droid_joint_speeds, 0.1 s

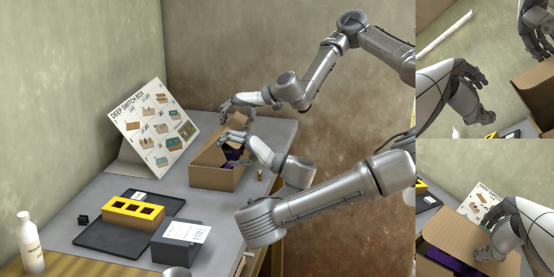R joints 95 61 -109 121 15 -57 111, 698 -121 1083, 40 6 -91, 90 15 40, 52, tips 13 16 134, 25 85 135, 7 85 135, -12 85 131. L joints 58 34 -88 110 -45 -101 103, 642 44 1072, 92 8 -37, -37 -6 -93, 59, tips 12 -13 134, 25 -89 135, 7 -88 135, -11 -89 131. Torso joints 752. Base. Camera 34 1345 1803, 42 -80 -43, -90 -44 -4

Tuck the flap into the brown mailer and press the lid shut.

[0.01, 0.00, 0.00, 0.00, 0.01, 0.00, 0.00, 0.50, 0.000, 0.000, 0.000, 0.000, 0.000, 0.000, 0.000, 0.000, 0.000, 0.000, 0.000, 0.000, 0.02, 0.06, -0.03, 0.05, 0.01, -0.02, 0.03, 0.43, 0.000, 0.000, 0.000, 0.000, 0.000, 0.000, 0.000, 0.000, 0.000, 0.000, 0.000, 0.000, -0.003, 0.000, 0.000, 0.00]
